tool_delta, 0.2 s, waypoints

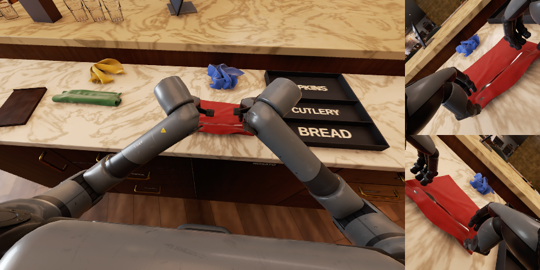R 152 458 364, 0 100 -8, -5 8 100, 28, tips 17 25 123, 26 69 124, 6 69 124, -15 69 121. L -35 458 373, -2 100 -6, -19 -6 -98, 29, tips 17 -24 124, 26 -69 125, 6 -69 125, -15 -69 121. Base. Head 5 56. Camera 510, 0 83 56, 100 0 0

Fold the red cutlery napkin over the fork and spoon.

R512489502504500494501t500500500i500500500m500500500r500500500 L512509502496499506499t500500500i500499500m500500500r500500500 B500500500
